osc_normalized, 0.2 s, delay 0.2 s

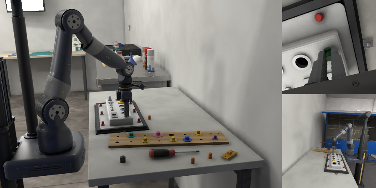R 385 155 69, 0 1 -100, -1 -100 -1, 10. Base. Camera 237 -1196 531, 16 95 -26, 99 -17 -3

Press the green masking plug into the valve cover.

[0.001, 0.000, 0.006, 0.000, 0.000, 0.000, 0.56, 0.000, 0.000, 0.000]
